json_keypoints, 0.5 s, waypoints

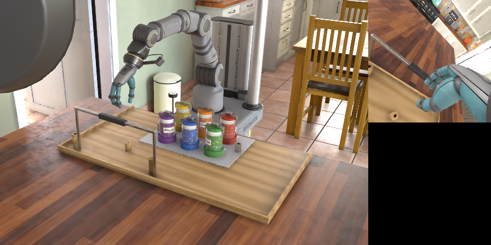R 607 -12 201, -1 0 -100, 98 -22 -1, 32, tips 13 17 105, 20 61 106, 6 62 105. Base. Camera 1576 774 705, -78 -46 -42, -51 86 2
{"arm": {"points": [608.5, -11.7, 320.9, 581.4, -6.3, 201.2, 632.1, -17.7, 200.5], "thumb": [12.5, 16.9, 104.6], "index": [20.2, 61.3, 105.8], "middle": [5.6, 61.6, 105.1]}, "base": [0.0, 0.0, 0.000]}

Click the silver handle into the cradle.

{"arm": {"points": [669.6, -12.3, 316.4, 643.4, -11.0, 196.5, 694.9, -12.9, 196.3], "thumb": [13.2, 17.3, 104.6], "index": [20.3, 61.2, 105.8], "middle": [5.6, 61.4, 105.1]}, "base": [0.0, -0.1, 0.000]}
